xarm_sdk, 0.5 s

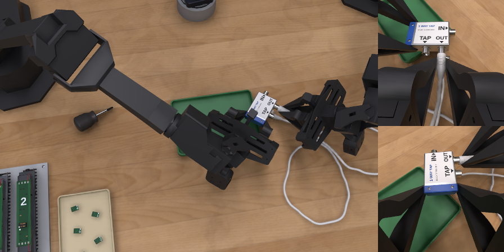R 363 21 51, -47 59 -66, 75 66 6, 44. L 365 93 57, -50 -45 -74, -67 74 1, 12. Camera 647 -209 863, -36 11 -93, 28 96 0
right.set_servo_cartesian([363.0, 21.2, 51.3, 174.9, -48.6, 135.5])
right.set_gripper_position(570)
left.set_servo_cartesian([365.1, 92.9, 57.2, 179.3, -42.4, -137.4])
left.set_gripper_position(150)

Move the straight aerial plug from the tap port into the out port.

right.set_servo_cartesian([362.1, 24.4, 50.9, 173.4, -48.4, 136.8])
right.set_gripper_position(513)
left.set_servo_cartesian([363.1, 96.0, 57.6, 203.9, -40.4, -155.2])
left.set_gripper_position(92)
